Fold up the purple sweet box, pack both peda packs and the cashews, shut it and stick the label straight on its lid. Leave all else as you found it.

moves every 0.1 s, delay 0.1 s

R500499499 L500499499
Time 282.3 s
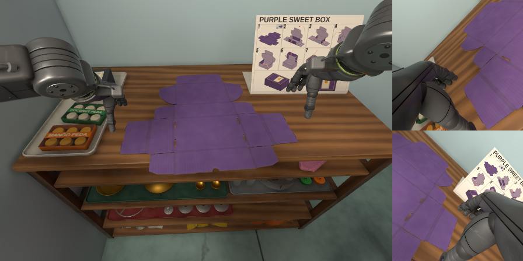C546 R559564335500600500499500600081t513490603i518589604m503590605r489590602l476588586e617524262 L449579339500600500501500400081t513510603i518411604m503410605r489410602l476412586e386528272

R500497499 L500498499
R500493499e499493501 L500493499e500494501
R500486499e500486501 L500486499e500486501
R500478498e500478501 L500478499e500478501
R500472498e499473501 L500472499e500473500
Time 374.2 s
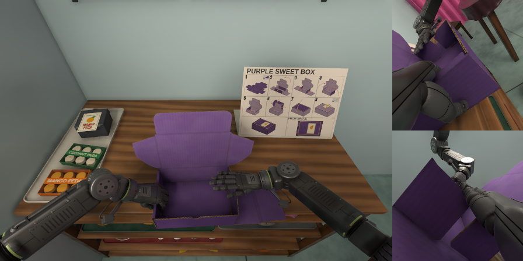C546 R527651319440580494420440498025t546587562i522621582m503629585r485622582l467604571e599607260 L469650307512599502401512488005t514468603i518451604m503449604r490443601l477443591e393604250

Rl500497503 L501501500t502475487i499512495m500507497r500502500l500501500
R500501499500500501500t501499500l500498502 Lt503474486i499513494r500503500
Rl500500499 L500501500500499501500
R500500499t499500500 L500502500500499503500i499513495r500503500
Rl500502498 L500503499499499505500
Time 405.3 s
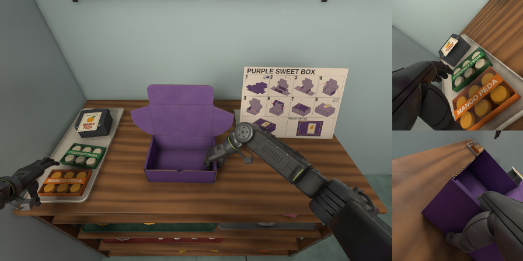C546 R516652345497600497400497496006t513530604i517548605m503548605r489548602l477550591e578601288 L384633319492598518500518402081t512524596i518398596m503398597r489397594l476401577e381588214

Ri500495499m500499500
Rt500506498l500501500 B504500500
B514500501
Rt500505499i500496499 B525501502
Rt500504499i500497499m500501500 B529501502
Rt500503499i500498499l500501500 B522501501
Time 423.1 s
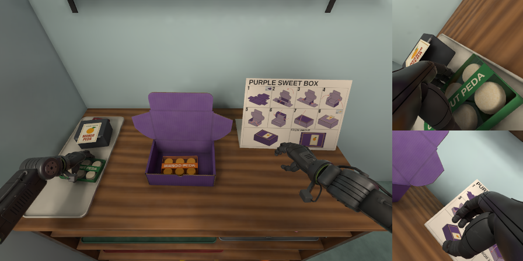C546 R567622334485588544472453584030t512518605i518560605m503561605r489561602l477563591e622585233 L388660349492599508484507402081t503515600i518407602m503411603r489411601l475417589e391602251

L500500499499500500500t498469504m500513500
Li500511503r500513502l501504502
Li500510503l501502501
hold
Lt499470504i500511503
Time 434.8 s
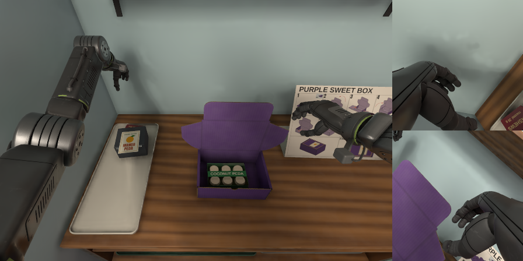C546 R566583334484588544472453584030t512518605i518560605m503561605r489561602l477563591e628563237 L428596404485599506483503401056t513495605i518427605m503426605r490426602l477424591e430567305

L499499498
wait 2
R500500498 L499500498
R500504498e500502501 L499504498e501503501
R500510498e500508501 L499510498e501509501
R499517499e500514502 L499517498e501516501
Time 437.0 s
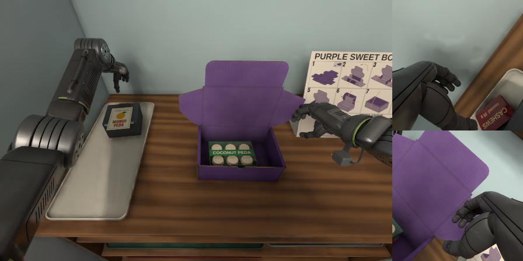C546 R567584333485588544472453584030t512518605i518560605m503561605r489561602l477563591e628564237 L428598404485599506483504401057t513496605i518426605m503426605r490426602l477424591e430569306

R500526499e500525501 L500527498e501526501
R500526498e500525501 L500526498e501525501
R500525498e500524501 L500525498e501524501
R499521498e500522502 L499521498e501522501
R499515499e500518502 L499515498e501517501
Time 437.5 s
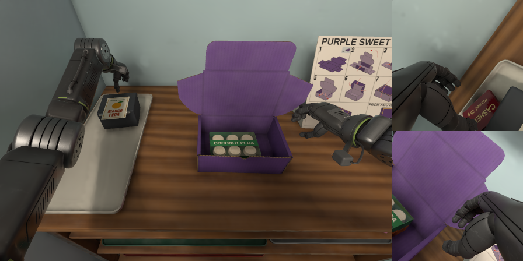C546 R567584333485588544472453584030t512518605i518560605m503561605r489561602l477563591e628564237 L428597404485599506483503401057t513496605i518426605m503426605r490426602l477424591e430569306

Re500510502 L499508498e502511501
R500502499 Le502503502
hold
R500500498
hold
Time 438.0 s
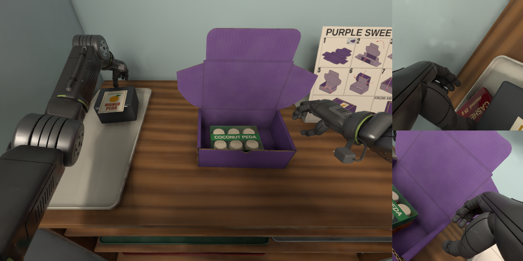C546 R567582334484588544472453584030t512518605i518560605m503561605r489561602l477563591e628563237 L428596404485599506483503401056t512495605i518426605m503426605r490426602l477424591e430567306

hold
L499511497
L499521496
L498527496
L498525496
L499522496t502504499
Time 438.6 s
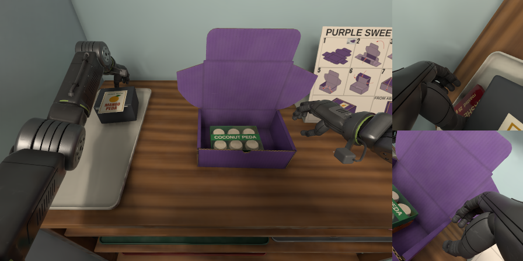C546 R567583333485588544472453584030t512518605i518560605m503561605r489561602l477563591e628563237 L428602404485599506483503401054t511493605i518426605m503426605r490426602l477424591e430570305

L499522496
L498523497t505504499
Lt508506500
Lt509506500
Lt510506500
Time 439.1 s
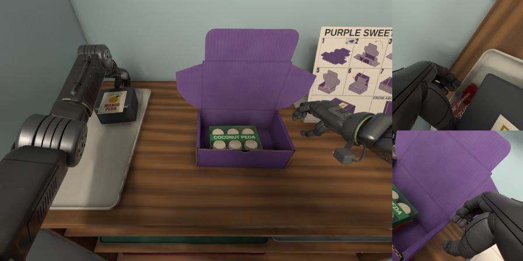C546 R566583334484588544472453584030t512518605i518560605m503561605r489561602l477563591e627563237 L428603404485599502483499402054t506493604i518426605m503426605r490426602l477424591e431567306

Lt511506500
L496518498t512507500
L496508497t513507500
L495498497t514508500
L490495499509499501500t515509499
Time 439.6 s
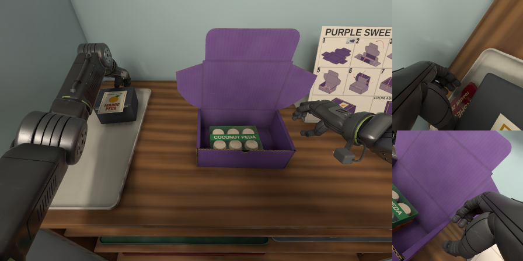C546 R566583333484588544472453584030t512518605i518560605m503561605r489561602l477563591e628563237 L428603403485599500483498402053t509492604i518426605m503426605r490426602l477424591e431567306

L487495501511499501500t513511499
L488496500
L492497499507500500500t503512498
L496499498t499511498
Lt497511498
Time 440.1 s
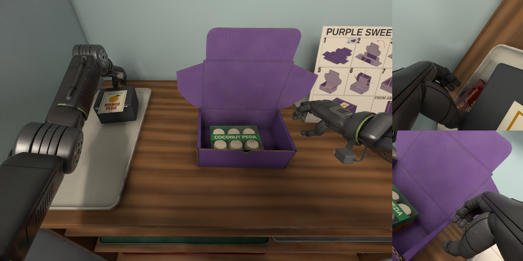C546 R566582333484588544472453584030t512518605i518560605m503561605r489561602l477563591e628563237 L425601404484598509484506402055t525494604i518426605m503426605r490426602l477424591e428572304

Lt496512499
Lt493512499
L497501498t491511499
L497503500t491510498
L498504500t490509498
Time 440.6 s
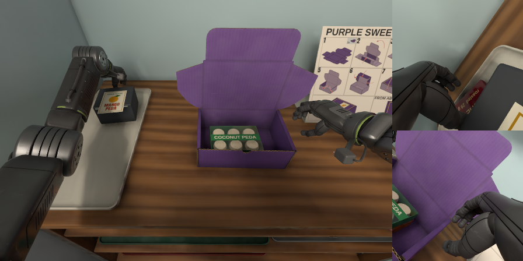C546 R566583333484588544472453584030t512518605i518560605m503561605r489561602l477563591e628563237 L424601404484598510484507402059t521497604i518426605m503426605r490426602l477424591e428572304

L499505499t491506498
L499506498t493504498
L499507498t493501498
L499507498t496501498
L499508497
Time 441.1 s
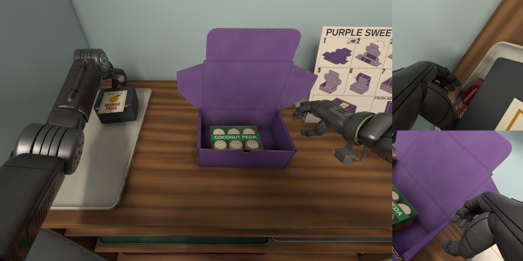C546 R567583333484588544472453584030t512518605i518560605m503561605r489561602l477563591e628563237 L424604405484598510484507402061t510499602i518426605m503426605r490426602l477424591e429572304

L499507497t500502499
L499507498t502502500
L499508498t503503500
L500508498t504503500
L500507498t504503500
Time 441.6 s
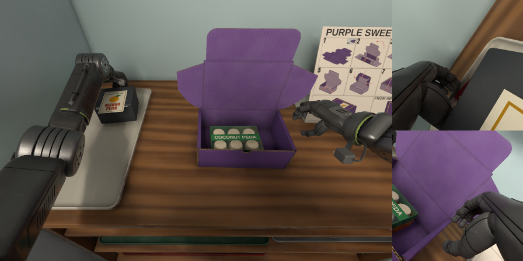C546 R567583333485588544472453584030t512518605i518560605m503561605r489561602l477563591e628563237 L424607405484598510483508402060t508499602i518426605m503426605r490426602l477424591e429573304

Lt505502500
hold
Lt506502500
hold
Lt506503500m500499501
hold
Li500499500
Lt506502500
hold
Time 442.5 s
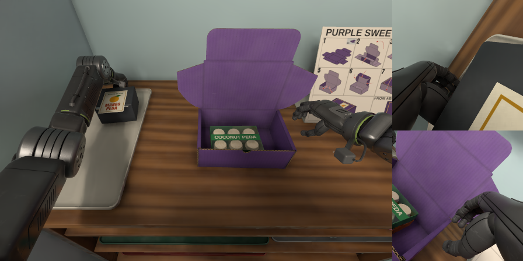C546 R567583334485588544472453584030t512518605i518560605m503561605r489561602l477563591e628563237 L424608405485598511483508402058t513497603i518426605m503427606r490426602l477424591e429574304

hold
Lm500498501
Lm500497501
Lt504502500
L500502497i499499500m500497500
L500503497m500496500
Lt503502500
hold
Li501500500
Lt502502499
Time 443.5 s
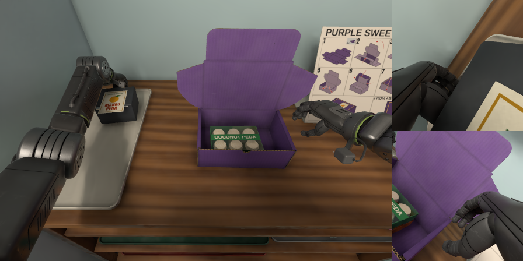C546 R567583334485588544472453584030t512518605i518560605m503561605r489561602l477563591e628563237 L424608405485598510483508402057t514495603i518426605m503426605r490426602l477424591e429574304

hold
Lt504502500i500502500m500502500r500502500l500501500
Lt512491501i500512500m500510500r499511500l496502501
Li500510501l496507502
Li500510500r499510500l498508502
Li500509500r500509500l500505501
L501503498t509493499i500511499m500505500r501509500l501504500
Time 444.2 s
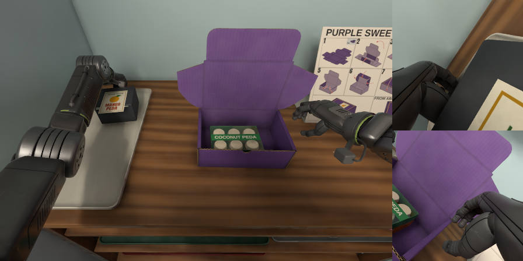C546 R567583334485588544472453584030t512518605i518560605m503561605r489561602l477563591e628563237 L424608405484598509483507402046t517493605i518435606m503434605r489438602l474432593e429574304

Lm500506500r501509500l501503500
Lt508493499i500509499m500506500r501509499l501504500
Lt507492499i500508499r501509499l501505500
Li500507499m500505499r501509499
Lt506492499m500506499l501504500
Ll501503499
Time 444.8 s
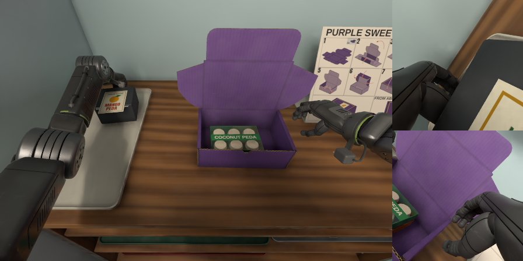C546 R567583333485588544472453584030t512518605i518560605m503561605r489561602l477563591e628563237 L424608405484598511482508402045t519495604i519437606m503437606r489442603l475439593e429574303

Lm500506499
Lt505491499m500506499l501502499
Li499501499m500501499r500502500l501497499
Li499510499m500510499r500489501l503494500
Lr501487501
Lr503486501
Lm501509498r501488500l500497500
Li500509499r499493499l500497500
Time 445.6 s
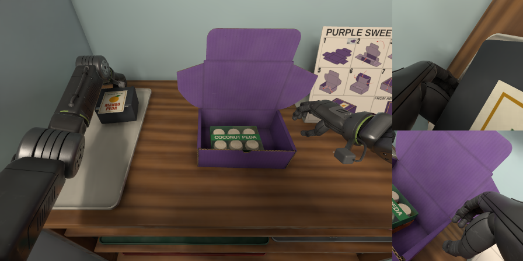C546 R567583333485588544472453584030t512518605i518560605m503561605r489561602l477563591e628563237 L424608405484598510483508402044t518495604i518438607m503438607r491427604l479435592e429574303

Lr498498499l500497500
Ll500497500
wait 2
L501500497
L501496498
L501491498
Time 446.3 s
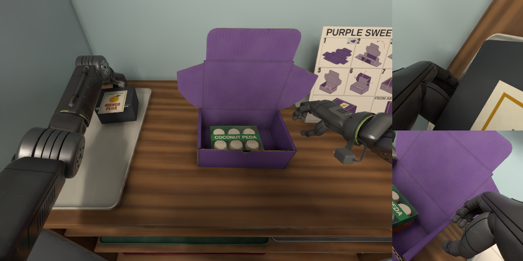C546 R567583333485588544472453584030t512518605i518560605m503561605r489561602l477563591e628563237 L424608404485598510483507402045t519495604i518438607m503438607r489425603l478430592e429574303

L501485498
L501476497
L501469496t499490500r500501500l499497500
L501463496
L501459495t498491500l499497500
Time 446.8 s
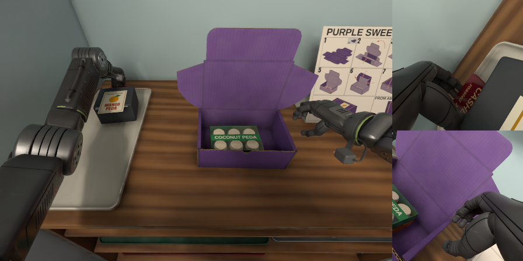C546 R567583333485588544472453584030t512518605i518560605m503561605r489561602l477563591e628563236 L424599404485598510483508402044t524496604i518439607m503441607r489426603l478428592e428571304

L500463496t497490500i500507499m500505499l499496499
L500470496
L500481497
hold
L499497498
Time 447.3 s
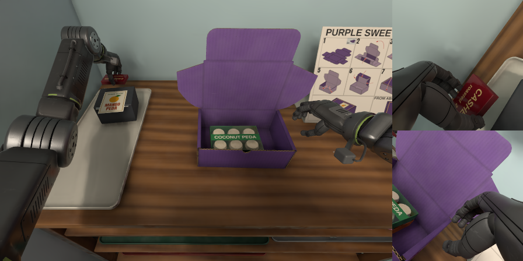C546 R567583334485588544472453584030t512518605i518560605m503561605r489561602l477563591e628563237 L424588404485598511483508402044t523497604i519439607m503441607r489426603l477424591e428567305

hold
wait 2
R500497498 L500497498
R500492499e500489501 L500492499e500490500
R499485499e500481501 L499485499e500483500
R499478499e500474501 L499478498e500476500
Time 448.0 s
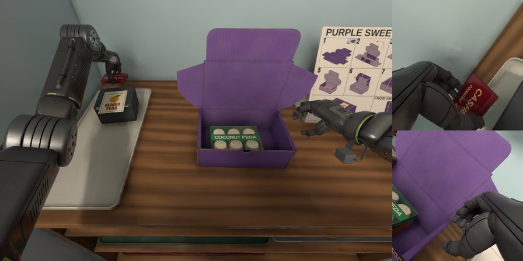C546 R567582333484588544472453584030t512518605i518560605m503561605r489561602l477563591e628562237 L424587404484598511483508402044t523497604i519439607m503441607r489426603l477424591e427565305

R499473498e500471501 L499474498e501472500
R500468498e500468501 L500468498e501468501
R500465498e501467501 L500465498e502466502
R500465498e501467502 L500466498e501467501
R500470499e500470501 L499471499e501470501
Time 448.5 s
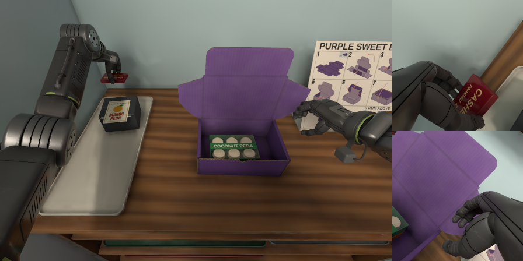C546 R567581333485588544472453584030t512518605i518560605m503561605r489561602l477563591e628562237 L424586404485598510483508402044t523497604i519439607m503441607r489426603l477424591e427566305

R500473499e500472501 L499473499e501472501
R500475499e500474501 L499475499e502474501
R500476498e500474501 L500475498e502475501
R499476498e500474501 L500476498e501475500
R499475498e500473501 L500475498e501473500
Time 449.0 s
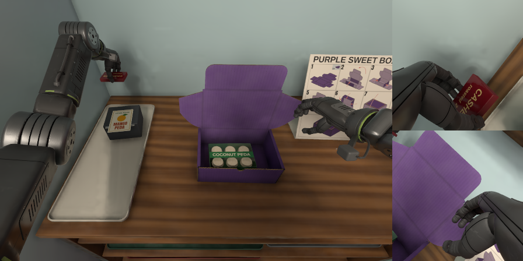C546 R567581333485588544472453584030t512518605i518560605m503561605r489561602l477563591e628561237 L424586404485598510483508402044t523497604i519439607m503441607r489426603l477424591e427564305

R499472499e500471502 L499472498e501471501
R500472499e500470501 L499472498e501471501
R500473499e500470501 L499473498e501471501
R500473498e500470501 L499473498e501471501
R500472498e500470501 L499472498e501471501
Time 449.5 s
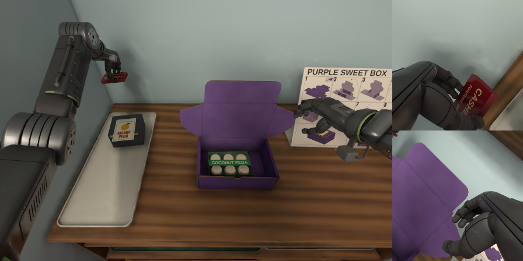C546 R567581334485588544472453584030t512518605i518560605m503561605r489561602l477563591e628561237 L424586404485598510483508402043t522497604i519439607m503443607r489426603l477424591e427565305

R499472498e500471501 L500472498m500503500e501471501
R499472498e500470501 L500472498m500504500e502471501
R499474498e500470501 L500474498m500505499e502472501
R500479498e500471500 L499479498e501475500
R500485499e500479501 L499485498i499508499m500506499e501481501
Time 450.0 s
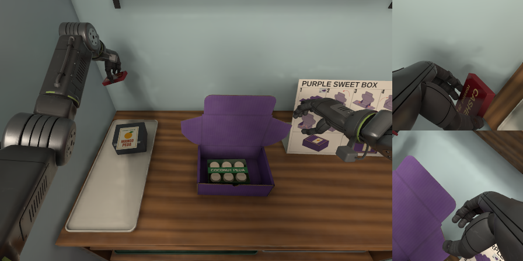C546 R566582333484588544472453584030t512518605i518560605m503561605r489561602l477563591e628561237 L424587404484598510483508402043t522497604i519439607m503444607r489426603l477424591e427565305

R500491499e500487501 Le501490500
hold
hold
hold
hold
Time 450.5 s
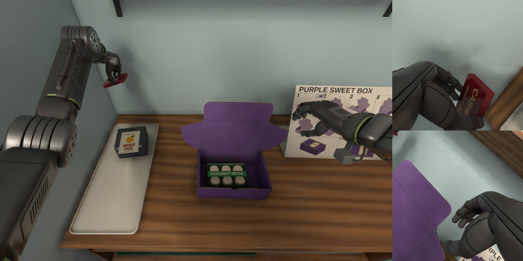C546 R567583333485588544472453584030t512518605i518560605m503561605r489561602l477563591e628563237 L424588404484598510483508402042t522497604i518439607m503445608r489426603l477424591e427567305

hold
B498494500
B495482500
B491469500
B488458500
B485449500
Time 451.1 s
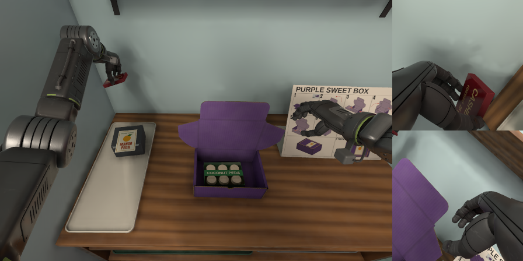C546 R567582333485588544472453584030t512518605i518560605m503561605r489561602l477563591e630563236 L425588403485598510483508402042t522497604i518439607m503445608r489426603l477424591e429567304

B484444500
B484444500
B485447500
B487454500
B490464500
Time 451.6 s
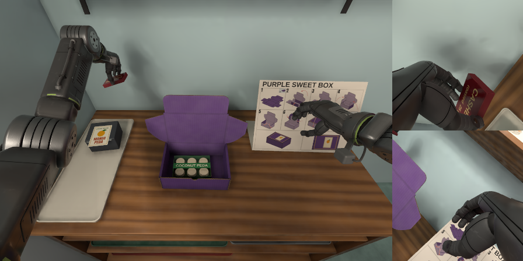C546 R566583334484588544472453584030t512518605i518560605m503561605r489561602l477563591e629563237 L424588404484598511483508402042t522497604i518439607m503445608r489426603l477424591e428567304

B493477500
B497490500
hold
hold
hold
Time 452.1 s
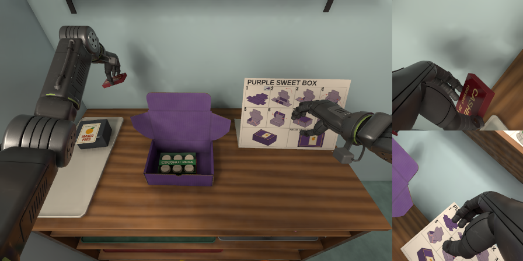C546 R566582334485588544472453584030t512518605i518560605m503561605r489561602l477563591e628562238 L423588404485598510483508402042t522497604i518439607m503445608r489426603l477424591e427567305

hold
hold
hold
hold
hold
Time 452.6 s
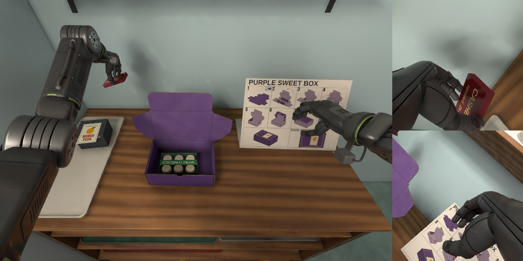C546 R566583333484588544472453584030t512518605i518560605m503561605r489561602l477563591e628563237 L424588404484598511483508402042t522497604i518439607m503445608r489426603l477424591e427567305

hold
hold
hold
Lm500493500
Lm500491500
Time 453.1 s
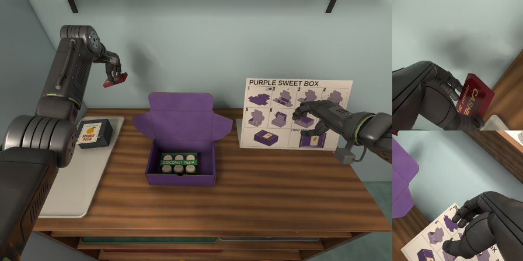C546 R567583333485588544472453584030t512518605i518560605m503561605r489561602l477563591e628563237 L424588404485598511483508402042t522497604i518439607m503445608r489426603l477424591e427567305

hold
Lm500490500
Lm500492500
Lm500495500
hold
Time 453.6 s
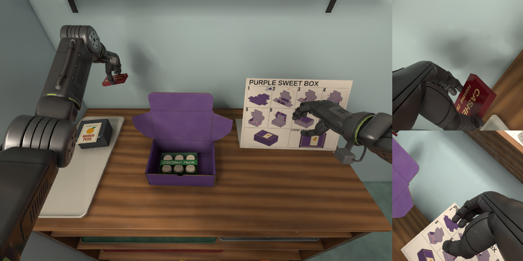C546 R567583333485588544472453584030t512518605i518560605m503561605r489561602l477563591e628563237 L424588404485598511483508402049t521496604i518438607m503431608r489426603l477424591e427567305

hold
hold
R500504498 L500503484504500501500
R500509498 L501506468508500502500
R499514498 L502510454512500504500
R499516497 L503512446514500504500
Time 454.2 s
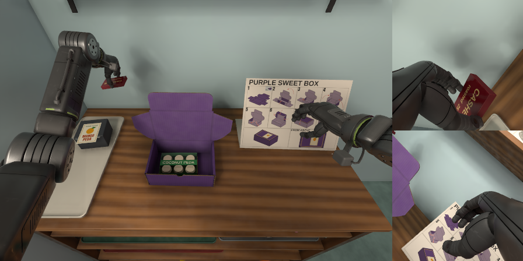C546 R567585333484588544472453584030t512518605i518560605m503561605r489561602l477563591e628564236 L424589396482597518483515403049t521496604i518438607m503430608r489426603l477424591e421582298

R499518497 L505514441515500505500
R500519498 L506515438515500505500
R501519499 L510516440513500504500
R501519499 L518522447509500502500
R500519498 L526527455505500500500
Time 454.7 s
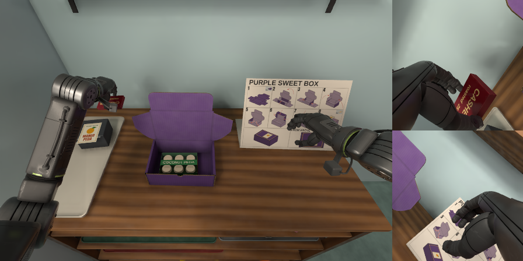C546 R567594334484588544472453584030t512518605i518560605m503561605r489561602l477563591e628566236 L428596372476589538482535408049t521496604i518438607m503430608r489426603l477424591e411605276

R500519498 L532531459503500500500
R500520498 L534532461
R500520498 L534532460502500499500
R500519498 L535531464
R500519498e497511499 L540531472500500500500
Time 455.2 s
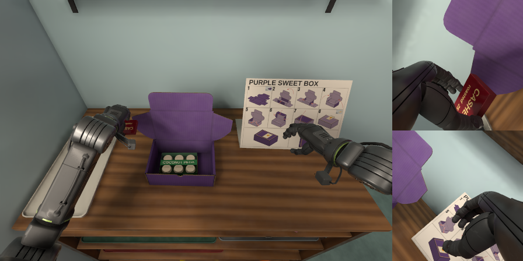C546 R567604333485588544472453584030t512518605i518560605m503561605r489561602l477563591e627571236 L444611354476588542482539410049t521496604i518438607m503430608r489426603l477424591e415617260

R500519499 L544529483497500501500
R500519499 L549528493495500501500
R500520499 L552526498494500501500
R500519499 L553526500494501500500
R499519498 L552526501493501501500
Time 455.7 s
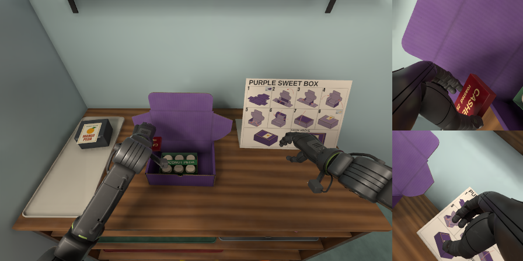C546 R567613333484588544472453584030t512518605i518560605m503561605r489561602l477563591e625577234 L466623352475590536482532407049t521496604i518438607m503430608r489426603l477424591e429622260

R499519498 L549529502492501501500
R500519498 L543533504489500502500
R499519498 L534539506486500502500
R500519498 L523540506484500502500
R499519498 L512537504486500502500
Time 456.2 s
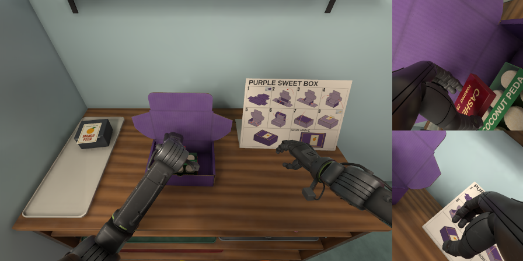C546 R567621333484588544472453584030t512518605i518560605m503561605r489561602l477563591e622584233 L481638354472594520481515403049t521496604i518438607m503430608r489426603l477424591e444622265

R499519498 L504531502489500501500
R499519498 L500523500
R499517498 L499515499
hold
R499504499 L499503498
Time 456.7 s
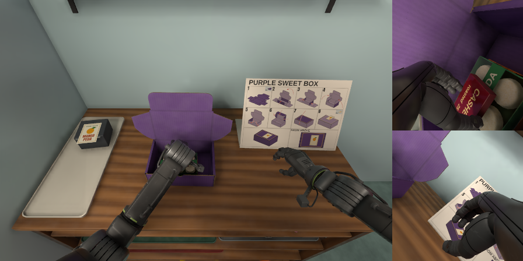C546 R567628333484588544472453584030t512518605i518560605m503561605r489561602l477563591e620589231 L482648354471595511481505402049t521496604i518438607m503430608r489426603l477424591e447622267

R499501499500501499500
L499500499
hold
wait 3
R499498500
hold
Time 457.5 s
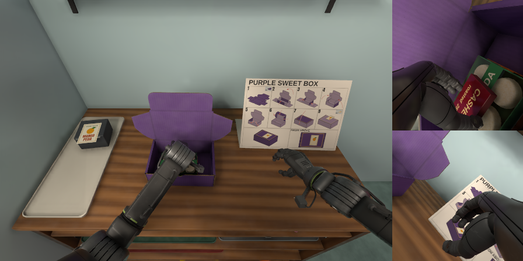C546 R567629333485588544472453584030t512518605i518560605m503561605r489561602l477563591e619590231 L482648354471595511481506402049t521496604i518438607m503430608r489426603l477424591e447622267

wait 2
L499499498t500494500i500505499
L499498498t500499500i500501500
L499495498t500501500i500499500m500499500r500499500l500499500
L499490498t500502500i500499500m500498500r500498500l500498499
L499483497503500500500t500502500i500498500m500497500r500497500l500497499
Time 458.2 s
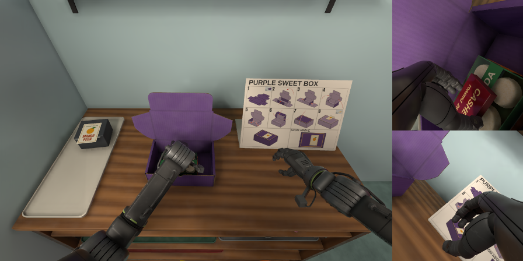C546 R567629333485588544472453584030t512518605i518560605m503561605r489561602l477563591e619590231 L482647354471595511481506402051t521497604i518436608m503430608r489426603l477424591e447622266

L499476496507500499500t500503500m500496500r500496500
L499472495512500498500t498506500i499493498m500493498r500492500l500494497e490503494
R495500498 L496471493515501497500t495510501i499486498m500491498r500487499l500491496
R478503498498503500500 L483478493512506494500t494513499i499479498m501488498r501485497l499486492
R457505498496507499500 L468487493507511491500t494509498r501488496l499489493
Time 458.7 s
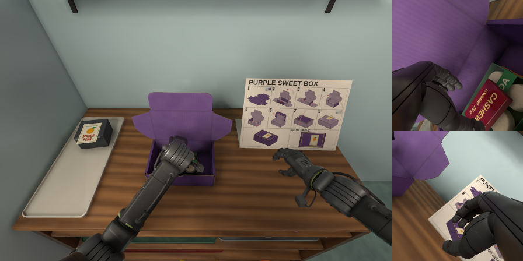C546 R566629333485589544473453584030t512518605i518560605m503561605r489561602l477563591e618592232 L482636353474593525481520404070t518507605i518426606m503421606r489414603l477418589e441623263

R441507498494510499500 L456494494504515489500t496503499i500492499r500494498
R435507498493510499500e447559521 L452496494502516488500t497499500r500499500l500500499
R435507498493510499500e441553523 L451496494502516488500t499497501r500503501l500501501
R436507497493510499500e436547524 L452495495502516488500t499496501r500504502l500502501
R436507497494510499500e431541523 L453496494502516488500t500496501r500505501l500502501
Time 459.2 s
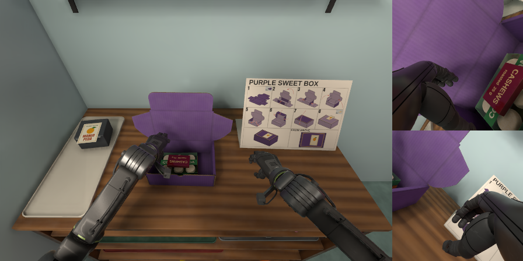C546 R542632333492593537484462591030t512518605i518560605m503561605r489561602l477563591e596616240 L465634350495594533464529411081t513510603i518414605m504414606r490408601l477412586e417620254

R436507497494510499500e428534522 L453496494502516488500m500501500r500504501l500502501
R436507498493511499500e425526519 L452496494502517488500r500504500l500502501
R437508498493510499500e424520515 L453495498502516488500r500503500l500502501
R443508498495507499500 L456493513501515488500
R450509499 L459491530500513488500l500501501e482473524
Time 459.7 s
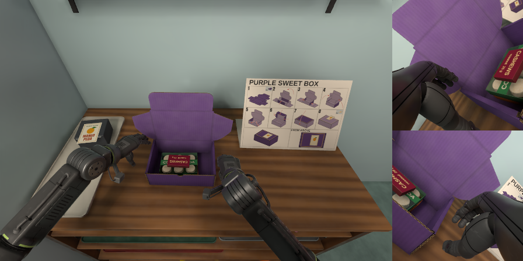C546 R513637332500596528499472596030t512518605i518560605m503561605r489561602l477563591e565628247 L445632349522592533448540425080t513507604i518414605m504415606r489414602l477415587e393604250

R457509500 L463488543500512488500e504488537
R462511501 L467487546500512489500
R474514500 L472487546501511489500l500499500
R486517499 L478488546501510491500
R496520498 L492491548501507494500
